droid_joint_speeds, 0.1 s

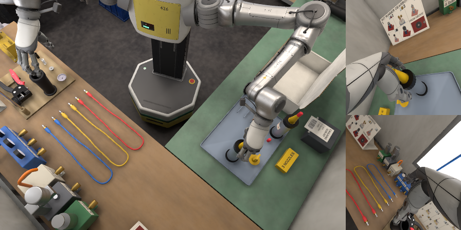R joints 75 76 -28 108 -99 101 -135, 542 -280 358, 0 0 -100, 100 0 0, 104, tips 9 -10 133, 25 112 135, 7 113 135, -11 113 131. L joints 99 106 -111 120 75 -42 44, 568 512 160, -2 -1 -100, -100 -2 2, 69, tips 12 -8 134, 26 -94 135, 6 -94 136, -11 -44 71. Torso joints 571. Base. Camera 914 295 1057, -40 -9 -91, -29 96 3

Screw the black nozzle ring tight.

[0.00, 0.00, 0.00, 0.00, 0.00, 0.00, 0.00, 0.00, 0.000, 0.000, 0.000, 0.000, 0.000, 0.000, 0.000, 0.000, 0.000, 0.000, 0.000, 0.000, -0.02, 0.00, 0.01, 0.02, -0.09, -0.05, 0.18, 0.33, 0.000, 0.000, 0.000, 0.000, 0.000, 0.000, 0.000, 0.000, 0.000, 0.000, 0.000, 0.000, 0.000, 0.000, 0.000, 0.00]
